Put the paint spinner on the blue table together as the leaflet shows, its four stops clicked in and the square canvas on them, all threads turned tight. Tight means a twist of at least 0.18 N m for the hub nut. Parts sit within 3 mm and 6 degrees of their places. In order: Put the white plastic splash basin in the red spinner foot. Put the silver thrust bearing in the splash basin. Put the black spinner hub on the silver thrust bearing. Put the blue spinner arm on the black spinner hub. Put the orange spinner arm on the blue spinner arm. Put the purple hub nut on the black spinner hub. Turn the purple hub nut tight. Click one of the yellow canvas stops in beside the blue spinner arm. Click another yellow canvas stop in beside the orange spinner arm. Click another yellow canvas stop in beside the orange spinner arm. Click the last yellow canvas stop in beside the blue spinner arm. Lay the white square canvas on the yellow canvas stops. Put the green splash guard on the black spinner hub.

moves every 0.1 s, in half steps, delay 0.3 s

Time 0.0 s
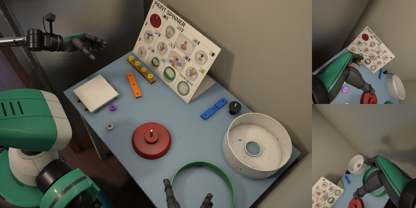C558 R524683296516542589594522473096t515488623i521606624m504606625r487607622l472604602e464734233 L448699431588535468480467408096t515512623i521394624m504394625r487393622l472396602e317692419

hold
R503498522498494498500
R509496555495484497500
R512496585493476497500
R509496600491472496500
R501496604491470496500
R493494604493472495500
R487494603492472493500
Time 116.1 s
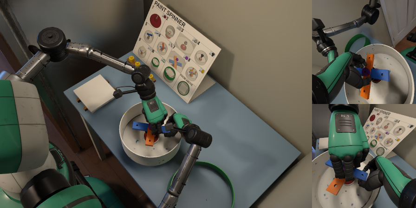C558 R514747372453588503507500600014t516526624i515565626m507545563r490543556l478542550e499741281 L499740373499600502437497578038t515480624i524427625m506427625r490460565l478461557e408677423

L498500498500432498500l501500501e505442474
L500500500500432498500e508486490
L500500502502422500500e520518498
L502498502502408500500
L502498500502400498500
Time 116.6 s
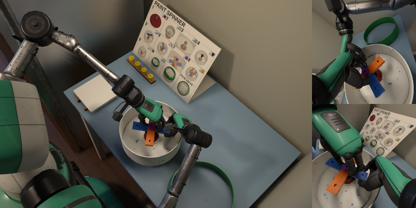C558 R514747372453588503507500600014t516526624i515565626m507545563r490543556l478542550e499741281 L498740373499600502402499521038t515480624i524427625m506427625r490460566l479461560e408661419

L502500500502398498500e566490452
L502500500502428498500
L500498500502468500500
hold
L498500500
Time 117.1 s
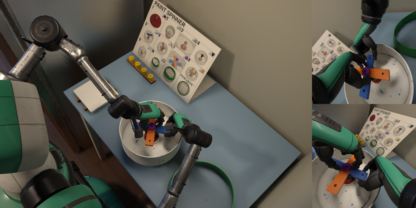C558 R514747372453588503507500600014t516526624i515565626m507545563r490543556l478542550e499741281 L499740373500600501419500441038t515480624i524427625m506427625r490460566l479461559e420661411

hold
Lt500497500i500503500m500503500
Lt500496500i500505500m500505500
L500500500500502500500t500496500
Lt500496500i500505500m500505500
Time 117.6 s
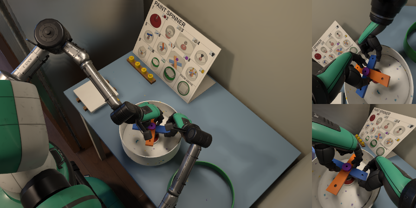C558 R514747372453588503507500600014t516526624i515565626m507545563r490543556l478542550e499741281 L499740373499600502424501435037t515480624i524427625m506427625r490460566l479461559e421661410

L500500500500502500500t500496500i500505500m500505500
L500500500500502500500i500505500m500505500
L498500500500512500500t500496500i500505500m500499500
L498500500500546502500t500496499i499502499m500502499
L498500498498582502500t501488497i499504498m500506497r500500497l500500498e447506540
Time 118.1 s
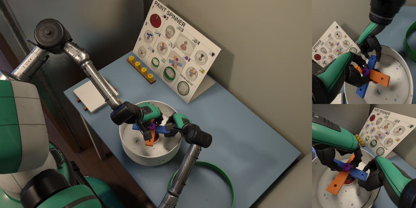C558 R514747372453588503507500600014t516526624i515565626m507545563r490543556l478542550e499741281 L499740373499600502423501436024t515474624i524435625m506434625r490460566l479461559e421661410

L498500500498596502500t501484495i498507497m499510496
Rt500520494i504480492 L496500501498596500500t500483494i499509497m499510496r500500497l501500497e450510533
L498498502498586500500t499484495r500500497
L500498502498578500500t499484495i499509498m500511497r500500497l501500498e475518519
L502498500498574500500r500500497l500500498
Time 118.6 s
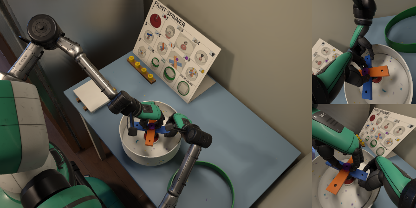C558 R514747372453588503507500600014t516526624i515565626m507545563r490543556l478542550e499741281 L499740373498600502401498490020t517471624i524436625m506434625r490460564l479460558e409663419

L502498502498574500500m500510497r500500497l500500498e497586525
L500498502498578500500e506610521
L499498504498584500500t498482495i499507498r500499497l500499498
L500498502498594502500
R498502498500500500500 L500498500498600502500
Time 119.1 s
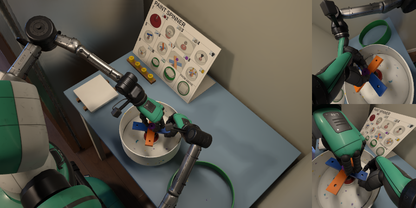C558 R514747372453588503507500600014t516526624i516565625m507545563r490543556l478542550e499741281 L499740372499600502419497558020t517472624i524438625m506436625r490460559l479460554e407679424

L500498500498602502500t498482494r499499499l500499499
L500498500500602502500
L502498500500602502500e584498432
L502498500501600504500r500498499l500499499e580484424
L502498500501600504500
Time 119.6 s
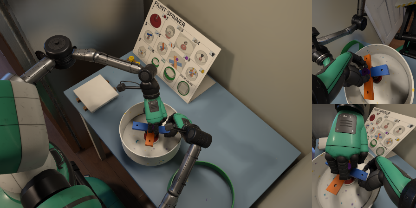C558 R514747372453588503507500600014t516526624i516565625m507545563r490543556l478542550e499741281 L498740373500600502494498600020t516472624i524438625m506436625r490459557l478459552e423691415

Rt501520494i502481494 L502498500501602504500
L502498498502602502500e556482415
L500498498502576502500t497482494
L500498498502536502500
hold
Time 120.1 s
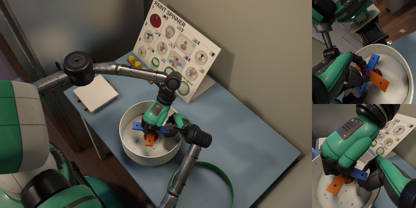C558 R514747372453588503507500600014t516526624i515565625m507545563r490543556l478542550e499741281 L499740373499600501577500564020t516472624i524437625m506436625r490457556l478458551e441688395

hold
Lt497487496i499505498m500506497
L500498498502492500500t499496499i500501499m500502499
L500498498502458500500t500501500i500499500m500499500e485496528
L500498498500420498500t500501500i500499500m500499500
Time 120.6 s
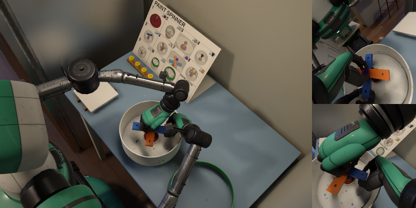C558 R514747372453588503507500600014t516526624i515565625m507545563r490543556l478542550e499741281 L499740373499600502590500543020t516472624i524438625m506436625r490457556l478458551e443687391

L500498500500402498500t500501500i500498500m500498500e449502578
L500498502500398498500t501501500i500498500m500498500
L500498500499398496500t501505500i500493500m500494500r500501502l500501501e425496583
L498498500499398496500t500507499i499492500m500494500r500502504l500501502
L498498500499398496500t499504500r500501503l501502505
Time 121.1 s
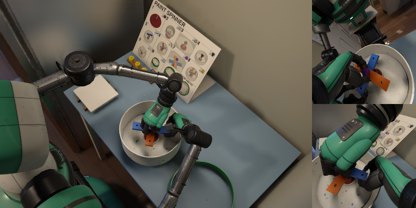C558 R514747372453588503507500600014t516526624i515565625m507545563r490543556l478542550e499741281 L499740373499600503551498586026t515475624i524435625m506433625r490457556l478458551e433687406

L498498500499398496500t499501500r500501506l500501503e418476556
L498500500499398496500l501502505
L500500500499400496500r500500504e442442524
L500498500499410496500r500500502e460422506
L500498500499422496500r500500502l500500502
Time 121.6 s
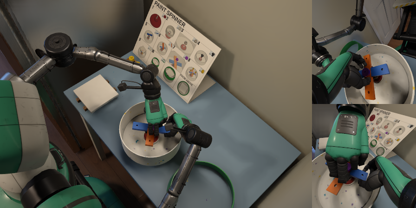C558 R514747372453588503507500600014t516526624i515565625m507545563r490543556l478542550e500742281 L498740373498600503460497592038t515480624i524427625m506427625r490459562l478460555e412682422

L500500500499428496500e493416477
L500500500500432498500e502424471
L500498500500432500500e507464482
L500498500502428500500r500501500e512512500
L500500500502416498500
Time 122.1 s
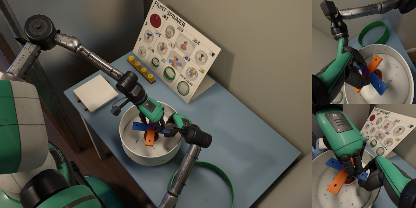C558 R514747372453588503507500600014t515526624i515565625m507545563r490543556l478542550e499741281 L499741373499600502408498538038t515480624i523427625m506427625r490459566l478461559e407661419

L502500502502404498500
L502498500502398498500
L502498500502410498500
L500498500502448500500
L500500500502482500500
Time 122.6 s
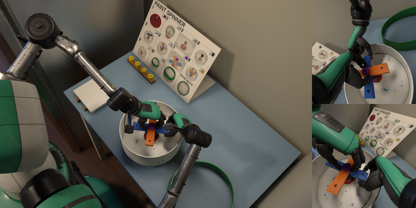C558 R514747372453588503507500600014t515526624i515565625m507545563r490543556l478542550e499741281 L499740373499600502407499463038t515480624i523427625m506427625r490460566l478461560e416662414

hold
hold
Lt500496500i500503500m500503500
Lt500495500m500505500
L500500500500502502500i500503500
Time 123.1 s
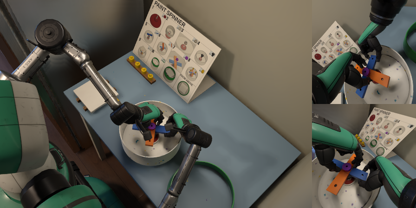C558 R514747372453588503507500600014t515526624i515565625m507545563r490543556l478542550e499741281 L499740373500600502424501435038t515480624i523427625m506427625r490460566l478461560e421662411

Lt500496500i500503500m500505500
L500500500498502500500t500496500i500503500m500505500
L500500500498508500500i500503500m500505500e494494501
L498500500500544500500t500499500i500503500m500499500e470496521
L498500500500580502500t500501500i500503501
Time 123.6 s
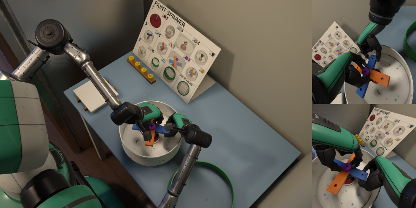C558 R514747372453588503507500600014t515526624i515565625m507545563r490543556l478542550e499741281 L499740373499600502423501436027t515474624i523431625m506433625r490460566l478461560e421662411

L498500500498594502500i500503501
L496500501498596502500i500505500e448512535
L498500500498588500500t500496499i500503499m500502499e465504519
L500498500498578498500t500488497i499506498m500506498r500499498l501500498
L500498502498574500500t501482495i499508497m500509497r500500497l501500497
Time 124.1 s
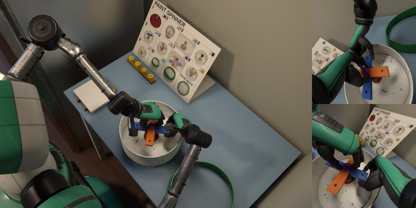C558 R514747372453588503507500600014t515526624i515565625m507545563r490543556l478542550e499741281 L499741373498600502401498488026t515474624i524434626m506432625r490460566l478461560e410664419

L500498502498574500500t501482495i499509497m500509497r500500497e493580526
L500498502498576500500t500482495i499509497m500509497r500500497l501500497e504608522
L500498502498584502500r500500497
L500498502498594502500r500500497l500500498
L502498500498600502500r500500497l500500498
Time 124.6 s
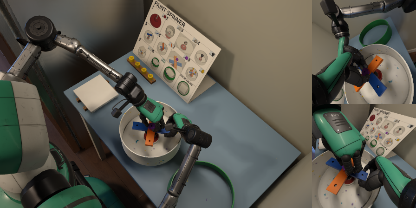C558 R514747372453588503507500600014t516526624i515565625m507545563r490543556l478542550e499741281 L498741373499600503418498557020t517471624i524437625m506435625r490460563l479461557e407679424

L502498500498602502500
L502498500498602502500t498482494r500499498l500499498e578514445
L500498500498602502500
L502498498498602502500e580490424
L502498498501602504500r499499499l500499499
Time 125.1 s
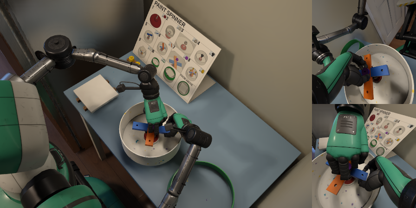C558 R514747372453588503507500600014t515526624i515565625m507545563r490543556l478542550e499741281 L498740373499600503492497600020t518471624i524437625m506435625r490460559l479461553e422690416

L500498498501602504500
L500498498501602504500e558486414
L500498498500580502500t497482494r500499499l500499499
L499496496502540502500
L500498498502512502500
